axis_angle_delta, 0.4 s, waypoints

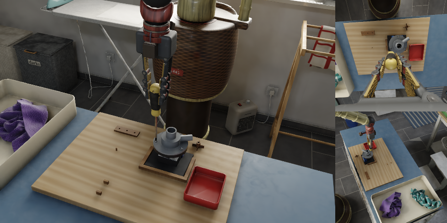R 633 126 284, -1 1 -100, -8 100 1, 31. Camera 1292 458 759, -74 -33 -59, -44 90 4

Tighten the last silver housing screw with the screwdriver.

position: -0.4 -0.5 -0.4; rotation: -0.01 0.00 -1.00 56.1; gripper: 0.0
